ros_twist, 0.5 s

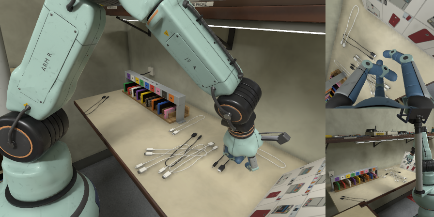R 445 -306 152, 45 0 -89, -89 -6 -45, 27, tips 0 29 102, 15 9 146, -15 9 147. Base. Camera -1 -484 536, 54 70 -46, 79 -61 1

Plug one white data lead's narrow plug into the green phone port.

twist: {linear: {x: 0.006, y: 0.048, z: -0.053}, angular: {x: 0.05, y: 0.08, z: 0.03}}
gripper: {position: 0.026}
thumb: {thumb_x: 0.000, thumb_y: 0.000, thumb_z: 0.000}
index: {index_x: 0.000, index_y: 0.000, index_z: 0.000}
middle: {middle_x: 0.000, middle_y: 0.000, middle_z: 0.000}
cmd_vel: {linear: {x: 0.000, y: 0.000}, angular: {z: 0.000}}
